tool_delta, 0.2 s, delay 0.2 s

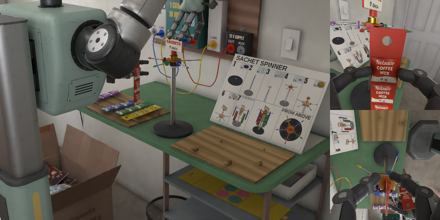R 100 292 1438, 0 100 0, -64 0 -77, 13, tips 0 -16 145, 23 103 129, 0 15 146, -23 102 129. L -105 450 1509, 92 0 -38, -38 -3 -92, 38, tips 0 29 129, 23 -89 139, 0 -27 131, -23 -88 139. Base. Camera 682, 0 37 93, 100 0 0

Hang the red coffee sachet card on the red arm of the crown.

R500500500500500500501t500500500i500500500m500500500r500500500 L504465511494500502486t500497499i500499500m500505498r500500500 B500500500
